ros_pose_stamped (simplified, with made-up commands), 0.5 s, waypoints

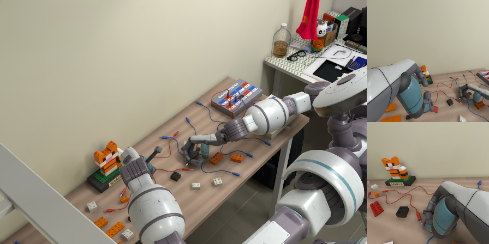R 686 111 16, 1 65 -76, 100 -1 0, 0, tips 24 44 133, 27 69 136, 9 56 79. L 638 399 277, 1 -58 -82, -100 0 -1, 6, tips 24 -39 133, 26 -78 135, 8 -54 92. Camera -244 1157 1560, 50 -54 -68, -74 -67 -1
right_pose: {position: {x: 0.6863, y: 0.1106, z: 0.0157}, orientation: {x: -0.668, y: -0.659, z: -0.246, w: 0.241}}
right_gripper: {position: 0.0000}
right_thumb: {thumb_x: 0.0242, thumb_y: 0.0435, thumb_z: 0.1331}
right_index: {index_x: 0.0273, index_y: 0.0686, index_z: 0.1355}
right_middle: {middle_x: 0.0089, middle_y: 0.0558, middle_z: 0.0789}
left_pose: {position: {x: 0.6376, y: 0.3992, z: 0.2769}, orientation: {x: 0.673, y: -0.675, z: 0.217, w: 0.212}}
left_gripper: {position: 0.0060}
left_thumb: {thumb_x: 0.0241, thumb_y: -0.0394, thumb_z: 0.1329}
left_index: {index_x: 0.0262, index_y: -0.0777, index_z: 0.1353}
left_middle: {middle_x: 0.0081, middle_y: -0.0540, middle_z: 0.0924}

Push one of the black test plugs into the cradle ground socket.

right_pose: {position: {x: 0.6870, y: 0.1106, z: 0.0372}, orientation: {x: -0.668, y: -0.660, z: -0.246, w: 0.241}}
right_thumb: {thumb_x: 0.0245, thumb_y: 0.0476, thumb_z: 0.1311}
right_index: {index_x: 0.0276, index_y: 0.0646, index_z: 0.1335}
left_pose: {position: {x: 0.6376, y: 0.3993, z: 0.2768}, orientation: {x: 0.673, y: -0.675, z: 0.217, w: 0.212}}
left_gripper: {position: 0.0058}
left_thumb: {thumb_x: 0.0241, thumb_y: -0.0395, thumb_z: 0.1329}
left_index: {index_x: 0.0261, index_y: -0.0774, index_z: 0.1352}
left_middle: {middle_x: 0.0081, middle_y: -0.0541, middle_z: 0.0926}
